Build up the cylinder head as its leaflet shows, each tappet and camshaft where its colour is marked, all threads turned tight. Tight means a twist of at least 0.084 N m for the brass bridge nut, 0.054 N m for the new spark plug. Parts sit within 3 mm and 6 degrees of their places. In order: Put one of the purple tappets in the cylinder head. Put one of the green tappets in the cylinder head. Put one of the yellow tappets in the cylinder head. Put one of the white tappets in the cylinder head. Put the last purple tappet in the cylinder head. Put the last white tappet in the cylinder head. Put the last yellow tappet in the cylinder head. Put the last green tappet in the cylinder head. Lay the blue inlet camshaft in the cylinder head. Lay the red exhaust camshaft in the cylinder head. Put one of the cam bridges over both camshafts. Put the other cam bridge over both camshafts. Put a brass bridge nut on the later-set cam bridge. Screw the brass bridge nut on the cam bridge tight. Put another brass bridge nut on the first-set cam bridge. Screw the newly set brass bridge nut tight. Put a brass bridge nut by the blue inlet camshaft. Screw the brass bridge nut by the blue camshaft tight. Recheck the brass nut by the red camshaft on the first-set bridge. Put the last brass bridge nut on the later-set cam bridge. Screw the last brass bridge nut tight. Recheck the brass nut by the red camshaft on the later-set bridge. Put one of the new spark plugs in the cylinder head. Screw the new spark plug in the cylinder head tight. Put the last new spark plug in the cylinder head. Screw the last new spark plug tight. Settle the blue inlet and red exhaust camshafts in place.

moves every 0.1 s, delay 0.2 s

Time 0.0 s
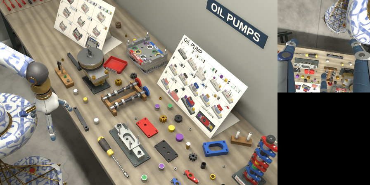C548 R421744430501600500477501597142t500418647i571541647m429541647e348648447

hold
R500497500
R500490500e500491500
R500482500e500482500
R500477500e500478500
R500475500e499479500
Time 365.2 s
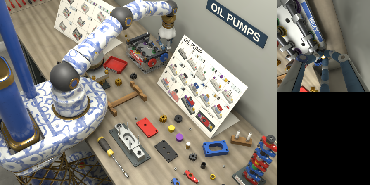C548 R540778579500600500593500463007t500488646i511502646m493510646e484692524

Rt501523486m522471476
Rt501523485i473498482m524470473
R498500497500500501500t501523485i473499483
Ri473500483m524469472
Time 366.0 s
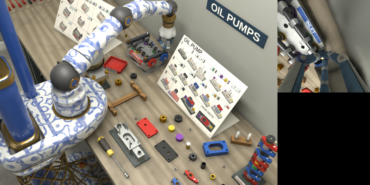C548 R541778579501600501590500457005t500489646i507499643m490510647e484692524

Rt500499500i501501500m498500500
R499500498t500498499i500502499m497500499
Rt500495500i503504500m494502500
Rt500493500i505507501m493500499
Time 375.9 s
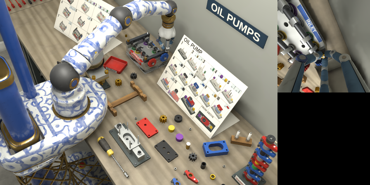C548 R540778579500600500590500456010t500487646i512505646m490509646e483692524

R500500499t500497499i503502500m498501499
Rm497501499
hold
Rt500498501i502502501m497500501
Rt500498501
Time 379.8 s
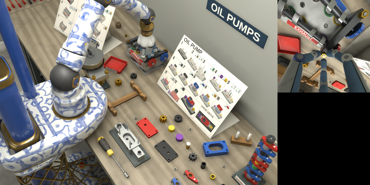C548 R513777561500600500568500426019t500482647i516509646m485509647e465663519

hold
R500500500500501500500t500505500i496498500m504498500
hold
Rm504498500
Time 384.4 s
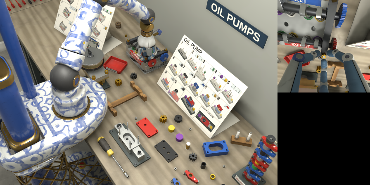C548 R513777561500600500521500402022t500481647i517509646m483510647e461664522

R513462484500479500500
R516458480500469500500
R517458479500463500500
R517460480500460500500
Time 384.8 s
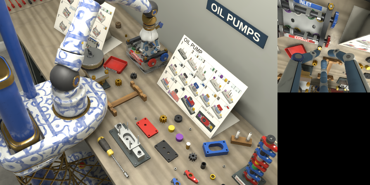C548 R517763557500600500537500407026t500479647i518511646m481511647e461657515

R517461480500459500500
R518461479500461501500
R517464480499468501500
R515468483500477500500
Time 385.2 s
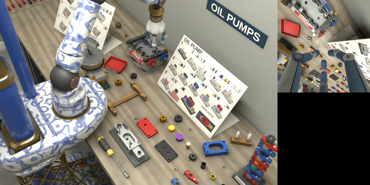C548 R524745548501600501583500445026t500479647i518511646m481511647e464649503

R511475486500486500500
R508482490500493500500
R505490495
R503495497
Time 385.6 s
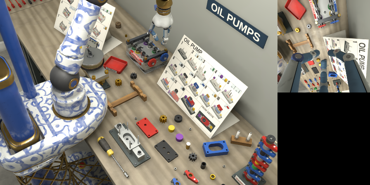C548 R531731540500600501598500479026t500479647i518511646m481511647e465646495

hold
R500499500
hold
hold
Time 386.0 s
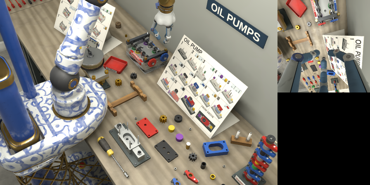C548 R532728538500600501598500481026t500479647i518511646m481511647e465645494

hold
B499503500
B496508500
B493513499
B491518499
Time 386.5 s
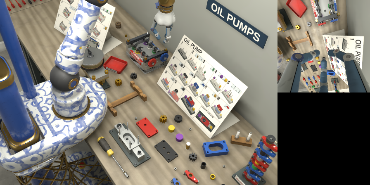C548 R532728538500600501598500481026t500479647i518511646m481511647e465645495

B490523499
B488528499
B485532499
B483535499
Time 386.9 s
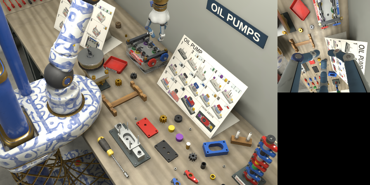C548 R525728542500600501598500481026t500479647i518511646m481511647e458645499

B482537498
B482538498
B482539499
B482540499
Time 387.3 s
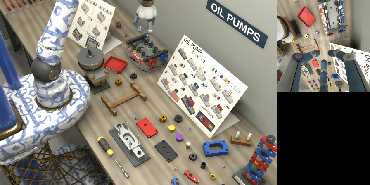C548 R510728550500600501598500480026t500479647i518511646m481511647e443645507

B482540498
B482539498
B483536499
B484534499
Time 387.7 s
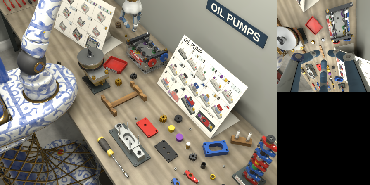C548 R494728560500600501598500480026t500479647i518511646m481511647e427645517

B485530499
B487526499
B490522499
B492517499
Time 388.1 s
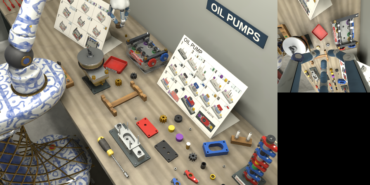C548 R480728568501600501598500479026t500479647i518511646m481511647e412645525

B495512499
B497507500
B499504500
B500508500
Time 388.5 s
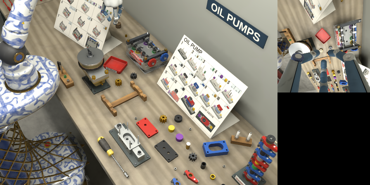C548 R472728572501600501598500479026t500479647i518511646m481511647e405645530

B500516500
B500526500
B500534500
B500540500
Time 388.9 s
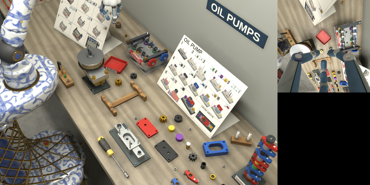C548 R470728575500600501598500479026t500479647i518511646m481511647e403645533

B500544500
B500546500
B500546499
B500546499
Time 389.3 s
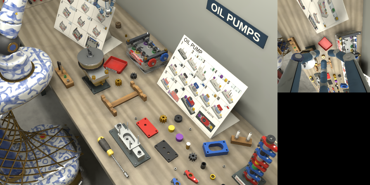C548 R461728590500600501598500479026t500479647i518511646m481511647e393645547

B500542500
B500537500
B500530500
B500523500
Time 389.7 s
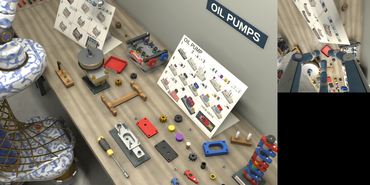C548 R449728607501600501598500479026t500479647i518511646m481511647e382645564

B500513500
B501505500
B505502500
B511505500
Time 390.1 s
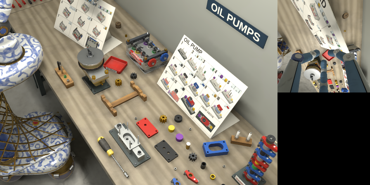C548 R444728616501600500598500479026t500479647i518511646m481511647e376645573

B518509500
B524512500
B530514500
B534516500
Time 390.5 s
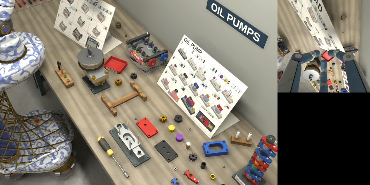C548 R446728619501600501598500479026t500479647i518511646m481511647e379645577

B538518499
B540519499
B540520500
B540519500
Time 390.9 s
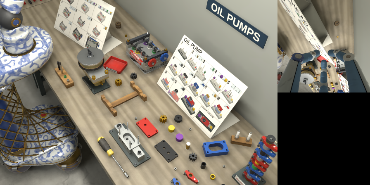C548 R455728633500600501598500479026t500479647i518511646m481511647e387645591

B538518500
B535517500
B532516500
B527513499
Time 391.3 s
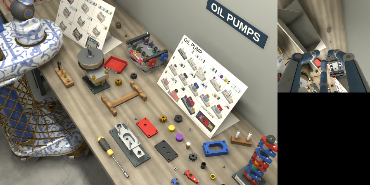C548 R465728650500600501598500479026t500479647i518511646m481511647e397645608

B521510499
B515507500
B508503500
hold
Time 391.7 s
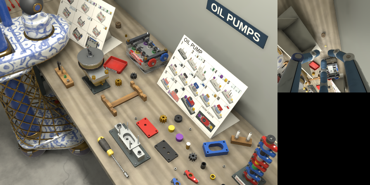C548 R472728662500600500598500479026t500479647i518511646m481511647e404645620

hold
hold
hold
hold
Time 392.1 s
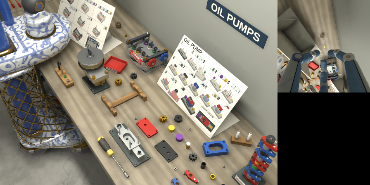C548 R473728663500600501598500479026t500479647i518511646m481511647e406645621

hold
R501507497500499500500
R503516494500498500500
R505526489500493500500
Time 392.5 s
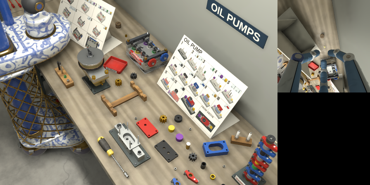C548 R473728664500600501598500479026t500479647i518511646m481511647e406645621

R506536485500486500500
R508545481500477500500
R509550479500469500500
R509551479500463499500
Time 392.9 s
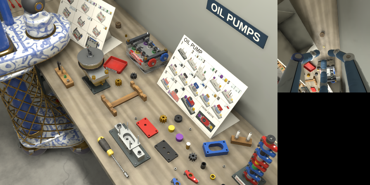C548 R475739659500600500600500490026t500479647i518511646m481511647e409647621

R508551479501460499500
R508551479501460500500
R509551480500463500500
R508549482500469500500
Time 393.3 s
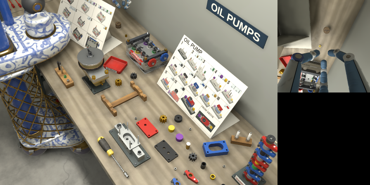C548 R479762650500600500590500543026t500479647i518511646m481511647e419652619

R506544484500477499500
R504535488500486499500
R503525492500494500500
R502514496500498500500
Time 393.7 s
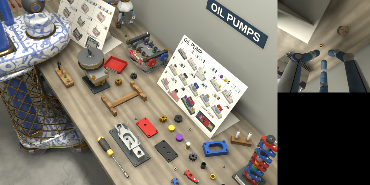C548 R482784642500600500560500580026t500479647i518511646m481511647e431662617

R500507498
R500503500
hold
hold
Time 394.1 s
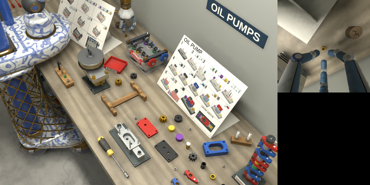C548 R483792639500600500555500583026t500479647i518511646m481511647e435667616

hold
hold
R500504499
R499510499500499500500
R499516500
